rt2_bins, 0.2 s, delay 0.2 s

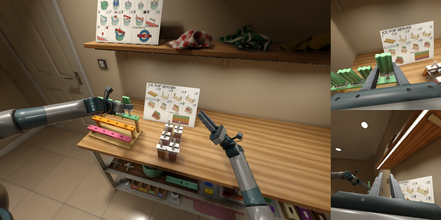R 712 -31 1127, 40 76 51, 92 -32 -24, 26. L 717 417 1102, 84 -9 -54, -11 -99 1, 46. Base. Head 14 37. Camera 140 24 1565, 77 20 -60, 25 -97 0

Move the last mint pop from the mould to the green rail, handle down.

0 128 128 128 128 128 128 204 128 128 120 128 128 128 170 128 128 128 128 128
